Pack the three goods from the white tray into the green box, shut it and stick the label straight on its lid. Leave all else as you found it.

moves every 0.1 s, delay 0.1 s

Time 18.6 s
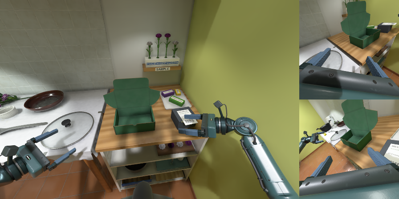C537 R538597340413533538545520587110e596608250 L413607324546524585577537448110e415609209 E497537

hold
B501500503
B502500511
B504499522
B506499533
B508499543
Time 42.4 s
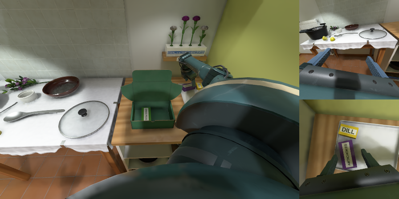C543 R576623429539591515536500407073e562562347 L373605239475524594592537515110e453607156 E454543

R499523503501501499500
R501522501
R500519501
R500511500
hold
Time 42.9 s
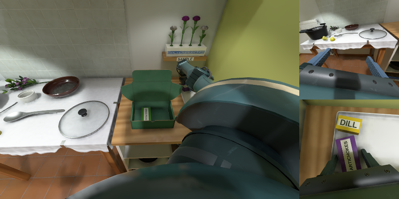C543 R576633430540591515535500406073e551563349 L373605239475524594592537515110e454607156 E454543

hold
R500500501500500500475
hold
hold
hold
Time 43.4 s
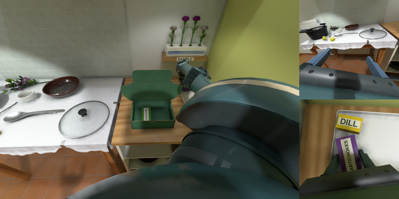C543 R576633430540591515535500406052e549563350 L373605239475524594592537515110e453607156 E454543

hold
hold
R501500499500500500494
hold
R500500500
hold
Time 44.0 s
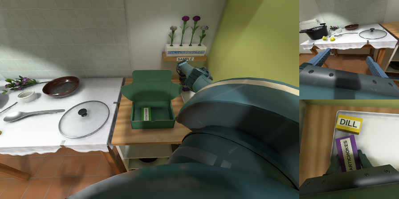C543 R576633430540591515535500406051e551563349 L373605239475524594592537515110e453607156 E454543

hold
hold
hold
R500491500
R500481500
R500471496500499500500
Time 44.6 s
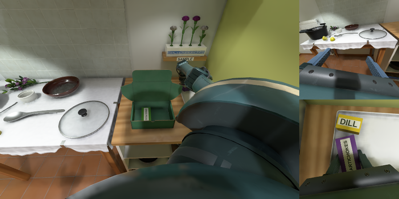C543 R576631430540591515535500406051e555563348 L373605239475525594592537515110e454607156 E454543

R497466492500498500500
R495466487500496500500
R492469480500493500500
R490473473500490500500
R489474466500488500500
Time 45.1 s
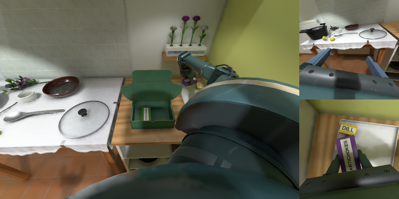C543 R573615423539590519542501409051e578555341 L373605239475524594592537515110e453607156 E454543

R488474459499486500500
R488476453499485500500
R490480449499484501500
R493486447499484501500
R495491446499483500500
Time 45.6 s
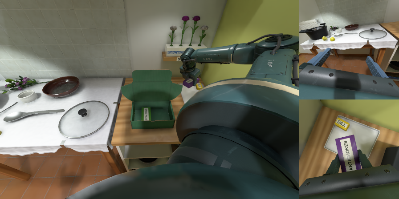C543 R568604400533590528565500424051e592519329 L373605239475524594592537515110e453607156 E454543

R494496447499482500500
R492500449499481501500
R488504453500481501500
R483507457500481500500
R476510462499481500500
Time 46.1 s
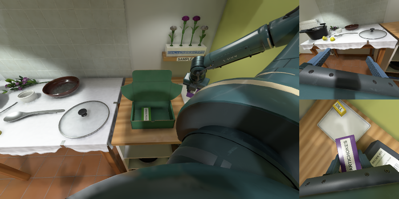C543 R563603374521590537586500449051e593502317 L373605239475524594592537515110e453607157 E454543

R469512467499481500500
R461513474500482500500
R453512481500482500500
R447510488500483500500
R445507492499485500500
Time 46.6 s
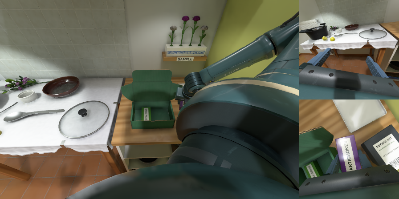C543 R543609359508591542598500481051e593512324 L373605239475524594592537515110e453607156 E454543

R446504497500487501500
R448502500500489501500
R457501501500491500500
R469501501500494500500
R482500501
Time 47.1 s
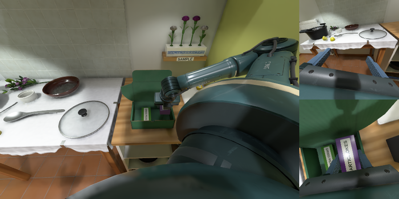C543 R518611358500591542600500501051e589539335 L373605239475525594592537515110e453607156 E454543

R492499500500499501500
R498499500
hold
R501500500
R501505500
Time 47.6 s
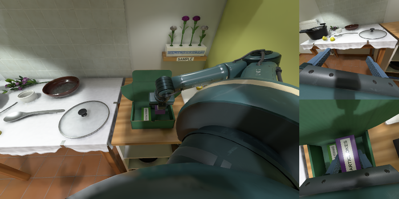C543 R514611359498591542600501503051e588542336 L373605239475524594592537515110e453607156 E454543

R500513500
R500524500
R500534500
R500536500501500499500
R499531500
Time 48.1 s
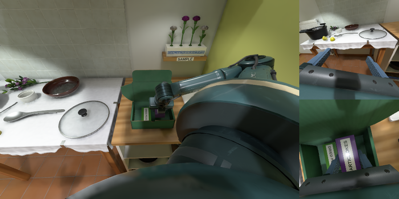C543 R515622359498591542600501503051e586550336 L373605239475524594592537515110e453607156 E454543

R500522500
R500516499500500500510
R500511500
hold
hold
